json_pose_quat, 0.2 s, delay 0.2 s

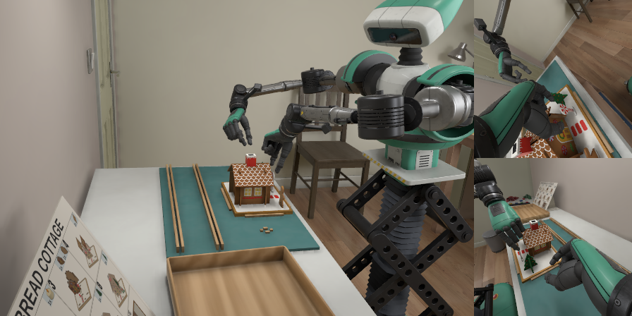R 452 -255 960, -34 51 -79, 74 67 11, 9, tips 15 30 124, 15 63 125, 6 44 74, -10 41 66, -22 39 60. L 396 -81 933, 23 0 -97, 1 100 0, 32, tips 15 -15 124, 15 -79 125, 6 -43 74, -10 -40 66, -22 -39 60. Base. Camera 788 1154 1387, -20 -93 -32, -98 20 5
{"right": {"position": [0.452, -0.255, 0.960], "rotation": [0.273, -0.368, -0.871, -0.178], "gripper": 0.009, "thumb": [0.015, 0.030, 0.124], "index": [0.015, 0.063, 0.125], "middle": [0.006, 0.044, 0.074], "ring": [-0.010, 0.041, 0.066], "little": [-0.022, 0.039, 0.060]}, "left": {"position": [0.396, -0.081, 0.933], "rotation": [0.116, 0.006, 0.993, 0.000], "gripper": 0.032, "thumb": [0.015, -0.015, 0.124], "index": [0.015, -0.079, 0.125], "middle": [0.006, -0.043, 0.074], "ring": [-0.010, -0.040, 0.066], "little": [-0.022, -0.039, 0.060]}, "base": [0.000, 0.000, 0.000]}

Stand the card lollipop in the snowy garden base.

{"right": {"index": [0.015, 0.064, 0.125], "ring": [-0.010, 0.041, 0.067], "little": [-0.021, 0.039, 0.060]}, "left": {"position": [0.397, -0.037, 1.003], "rotation": [0.115, 0.006, 0.993, 0.001], "thumb": [0.015, -0.014, 0.124], "middle": [0.006, -0.043, 0.073], "ring": [-0.010, -0.041, 0.065], "little": [-0.021, -0.039, 0.059]}}
